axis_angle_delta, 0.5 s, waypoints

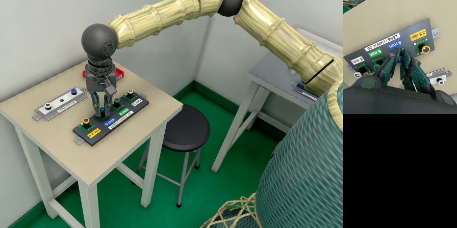R 692 203 856, 0 0 -100, 64 77 0, 13. Base. Camera 230 625 1480, 33 -63 -71, -80 -59 15

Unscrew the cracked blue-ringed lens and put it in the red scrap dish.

position: 0.0 0.0 0.0; rotation: 0.00 -0.01 1.00 59.9; gripper: 0.9
base: 0.0 0.0 0.0
